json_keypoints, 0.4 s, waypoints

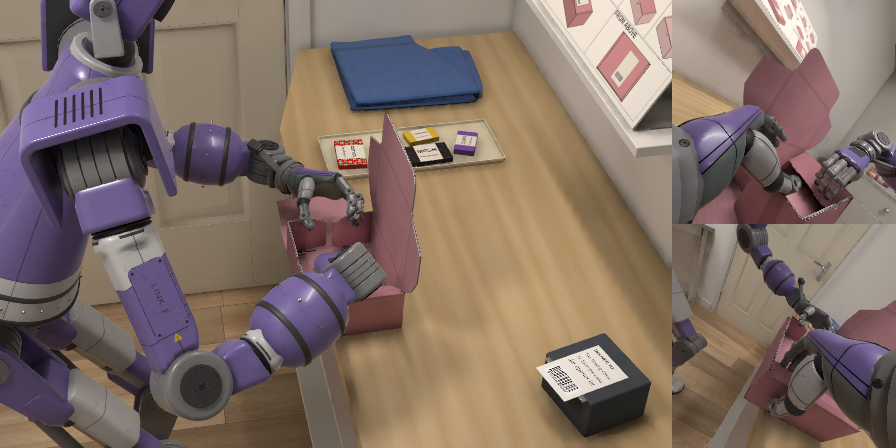R 383 -94 803, 0 15 -99, -1 99 15, 53, tips 15 13 124, 21 80 125, 4 82 125, -12 79 122. L 420 90 839, -5 -98 -18, -95 10 -29, 58, tips 15 -11 124, 22 -85 125, 4 -84 126, -13 -85 121. Base. Camera 143 -1427 2023, 15 78 -61, 98 -18 0
{"right": {"points": [383.6, -111.9, 921.9, 383.7, -129.7, 797.7, 382.7, -57.3, 809.0], "thumb": [15.0, 13.0, 124.2], "index": [21.0, 80.2, 125.1], "middle": [3.8, 82.4, 125.2], "ring": [-12.5, 78.9, 121.6]}, "left": {"points": [425.4, 207.5, 860.3, 382.9, 93.4, 827.4, 457.1, 85.9, 849.7], "thumb": [15.5, -11.3, 124.1], "index": [21.5, -84.7, 125.3], "middle": [3.6, -83.6, 125.6], "ring": [-12.6, -84.9, 121.5]}, "base": [0.0, 0.0, 0.000]}

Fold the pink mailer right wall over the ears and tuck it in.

{"right": {"points": [384.1, -103.2, 906.0, 384.2, -127.6, 784.8, 383.3, -68.0, 787.5], "thumb": [15.0, 22.9, 123.3], "index": [21.0, 74.7, 125.1], "middle": [3.8, 78.9, 124.9], "ring": [-12.5, 75.5, 121.6]}, "left": {"points": [424.3, 207.3, 850.4, 377.6, 93.2, 818.0, 460.1, 85.2, 841.4], "thumb": [7.5, -3.3, 123.1], "index": [21.5, -85.3, 125.3], "middle": [3.6, -83.8, 125.6], "ring": [-17.0, -83.0, 121.3]}, "base": [0.1, 0.0, 0.000]}
